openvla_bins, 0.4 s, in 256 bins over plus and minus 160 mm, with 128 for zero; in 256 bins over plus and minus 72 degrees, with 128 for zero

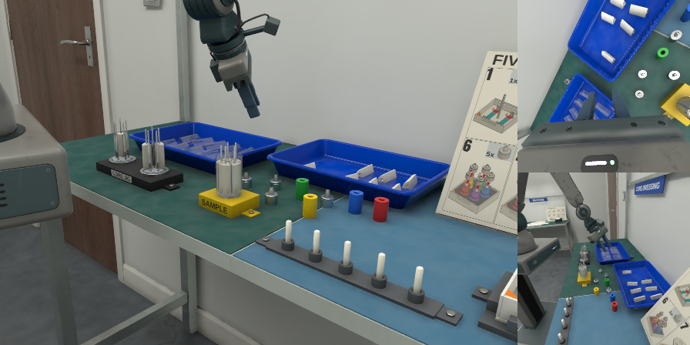R -11 -131 888, 33 73 60, 1 63 -78, 30. Base. Camera 304, 2 -95 -31

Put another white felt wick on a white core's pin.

189 165 152 117 94 77 70 128 128 128
